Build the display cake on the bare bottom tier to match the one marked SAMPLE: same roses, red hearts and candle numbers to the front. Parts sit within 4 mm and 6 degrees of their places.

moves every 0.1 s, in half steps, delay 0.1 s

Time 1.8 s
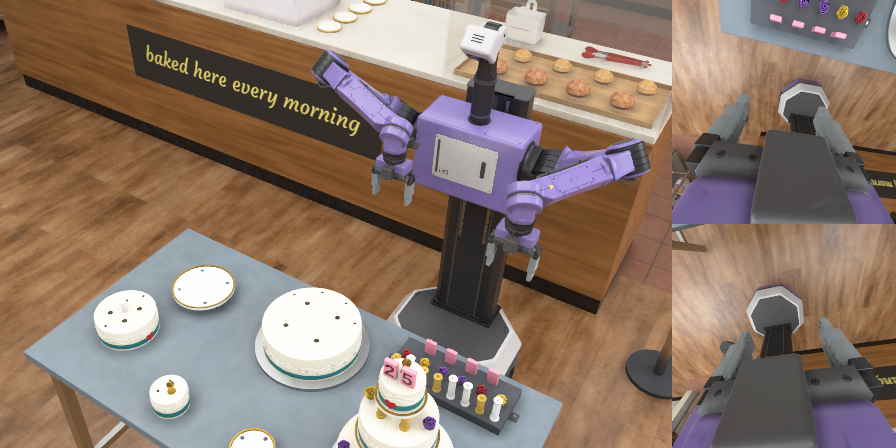C538 R538805665500600500416500554094e494737735 L605796576500600500416500554094e678740617

hold
B504500495
B516500483
B531499466
L491504495 B545498450
R490504494 L488506493 B555497440
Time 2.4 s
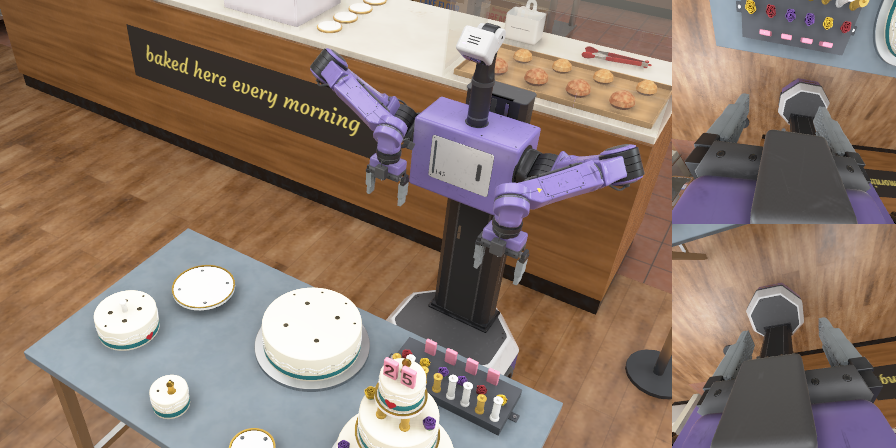C538 R531804664499600499420500559094e491737736 L592795571500600499420500560094e670740609

B561497436
R497500503 L496500500 B560497436
B554497441
B544498452
B530499468
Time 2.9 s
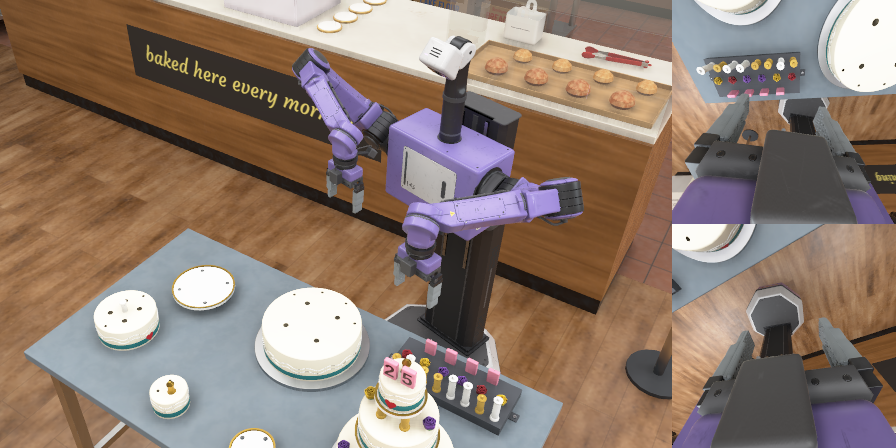C538 R501805659500600500434500576094e480737739 L540796555501600500435500576094e626740576

R506498502 L507496503 B514499485
R510496502 L512496502
R510496502
hold
hold
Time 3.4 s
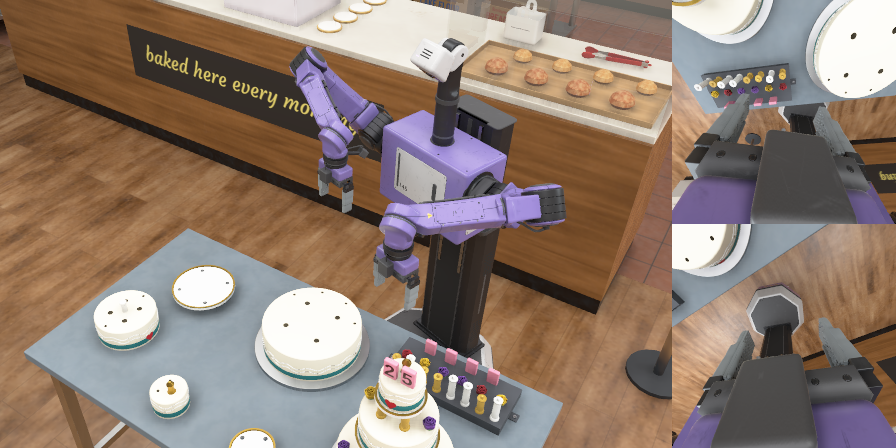C538 R497804660500600500438500578094e477737740 L532795554500600500438500578094e613740569

hold
hold
hold
B500500500
L499508502500504500500
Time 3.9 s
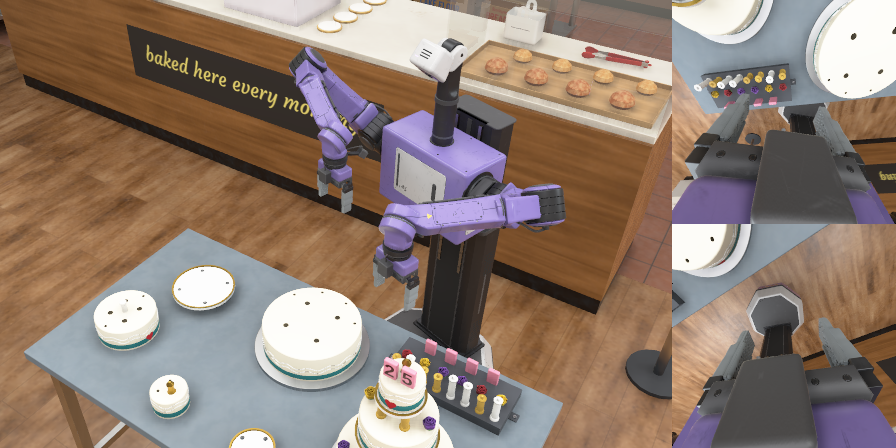C538 R497805659500600500438500578094e477737740 L531796554500600500438500578094e613740569

L499526504501514498500
L502552511504530495500e498532478
L508580518505548493500e498554465
L512606524507566494500e504574456
L516622530508580497500e511588455
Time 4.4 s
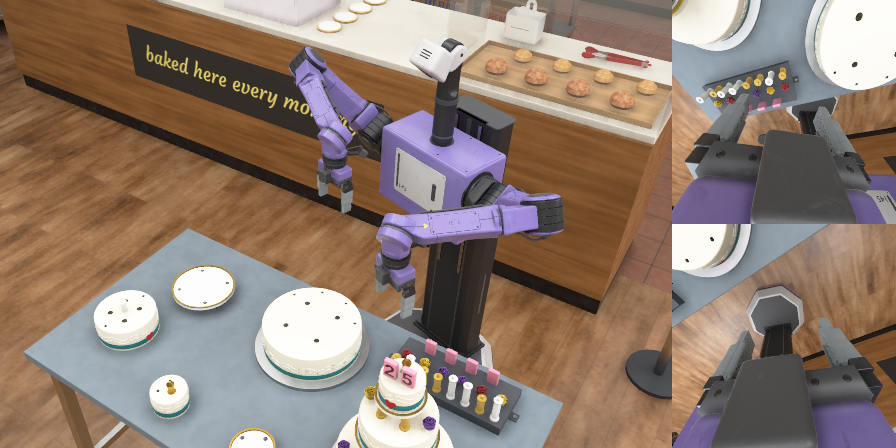C538 R496805659500600500438500578094e477737740 L532808556504600502459500591094e613748564

L522628537506588500500e521598457
L531626538505590504500e533604464
L538616536504588506500e542602474
L540602530502582507500e547594484
L539584526499574508500e550580493
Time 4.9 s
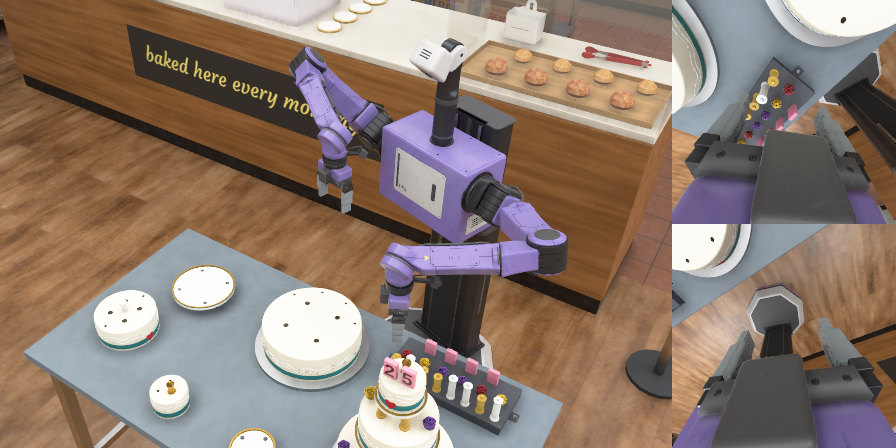C538 R496805659500600500438500578094e477737740 L538834564504600503523496597094e619769557

L537566521497562507500e545564500
L531550514495548507500e544548504
L522532509496534505500e528534505
L513518505e520518503
L506506502
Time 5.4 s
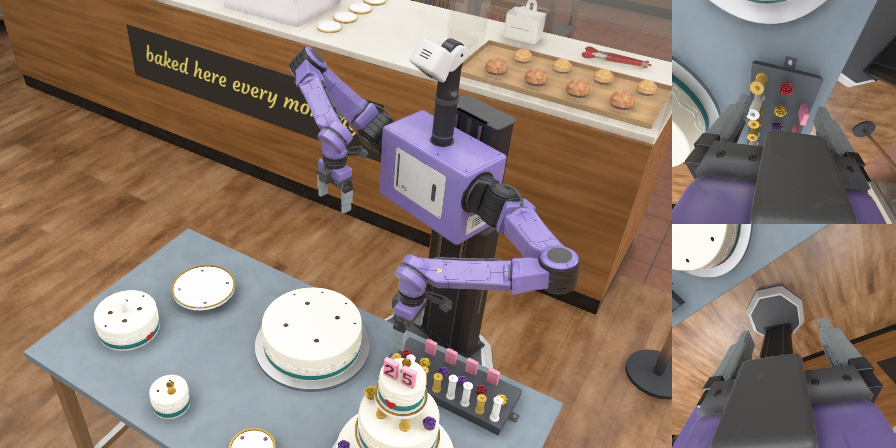C538 R497805659500600500438500578094e477737740 L544844567500600500555500583094e627779558

hold
L500498500500500500500
L500500500
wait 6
L500510500500500500460
L500526500500500500460
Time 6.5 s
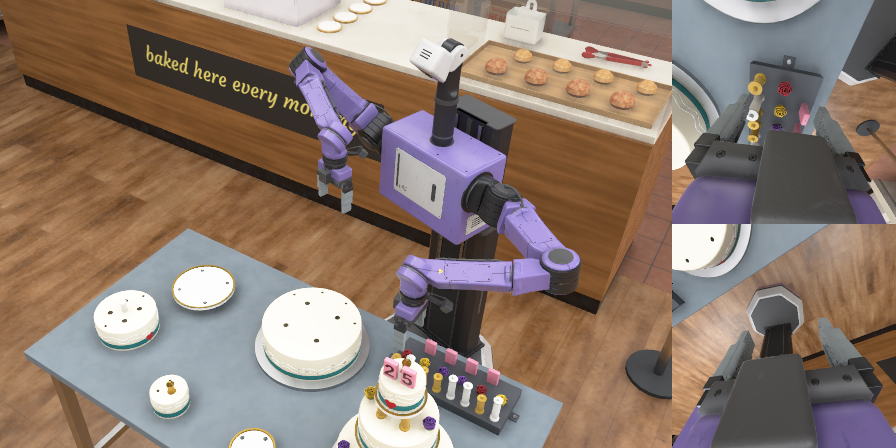C538 R496805659500600500438500578094e477737740 L544845567500600500556500583090e627779558

L502550501500500500460
L502570501500500500478
L501580503
L501580503
L501564503500502500500
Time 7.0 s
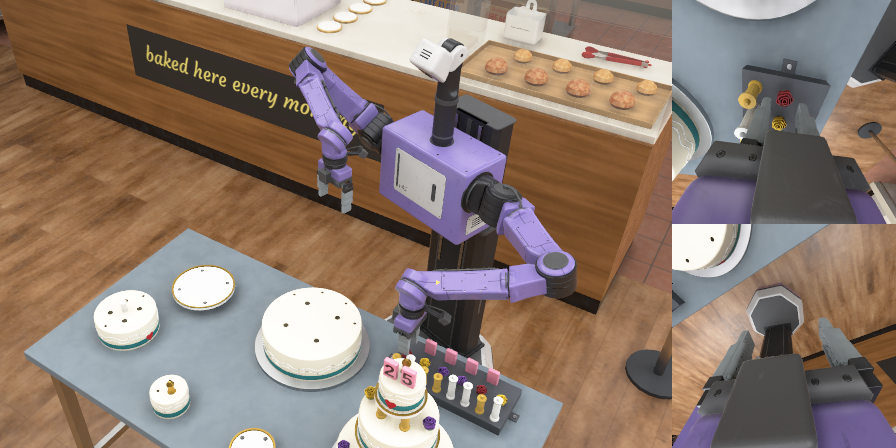C538 R496805659500600500438500578094e477737740 L545859567500600500556500583036e625782557

L502548501
L500526500
hold
hold
L500500500500500500463
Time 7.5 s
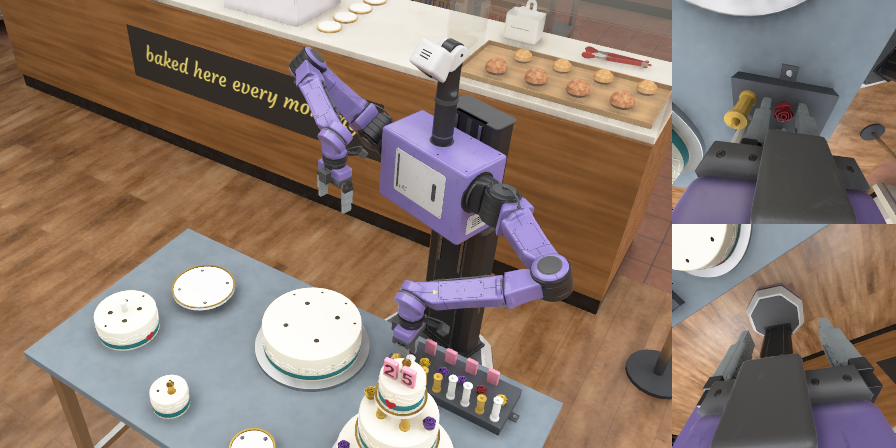C538 R496805659500600500438500578094e477737740 L545865567500600500556500583036e624783556

hold
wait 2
L502496501
L500484500
L500468500
L500438500
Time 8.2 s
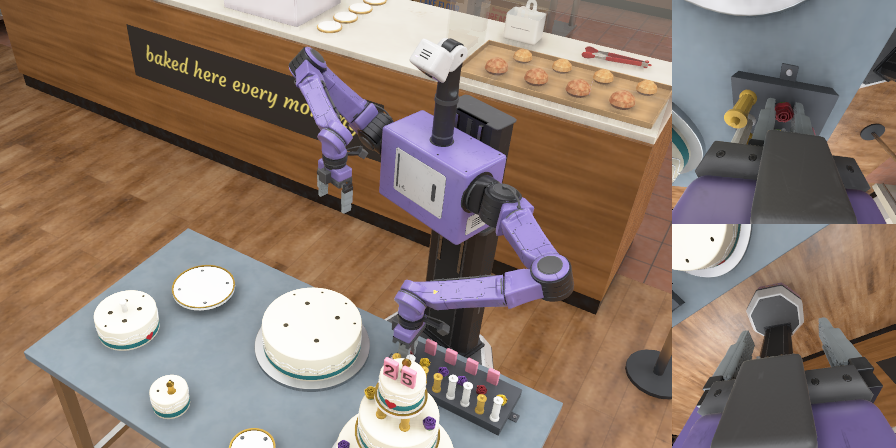C538 R496805659500600500438500578094e477737740 L545864567500600500556500583025e624783557

L499416502
L492408505e506484502
L480418512e490482498
L454436525
L427452538
